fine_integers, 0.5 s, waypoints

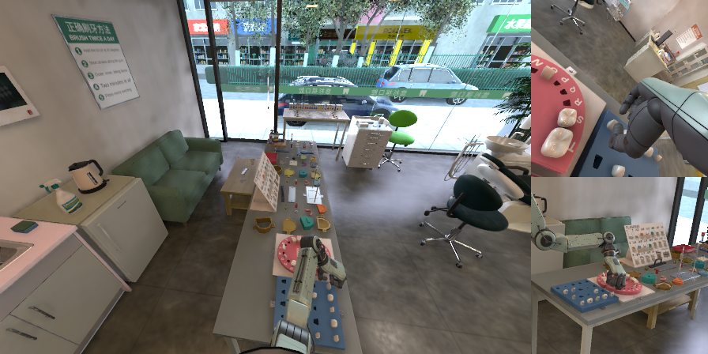R 545 -259 41, -18 2 -98, -8 -100 -1, 11, tips 22 35 128, 23 78 130, 8 53 89, -13 48 80. Base. Head 5 36. Camera 118 7 939, 81 7 -59, 8 -100 0
54481,-25919,4101,-31086,1301,2836,1132,2212,3474,12826,2330,7765,13039,837,5267,8924,-1333,4848,7966,0,0,0,849,6264

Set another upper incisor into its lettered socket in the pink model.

52975,-25822,212,-31099,1540,3235,1106,2217,3450,12829,2375,7717,12983,837,5260,8888,-1335,4842,7891,73,0,-4,849,6265
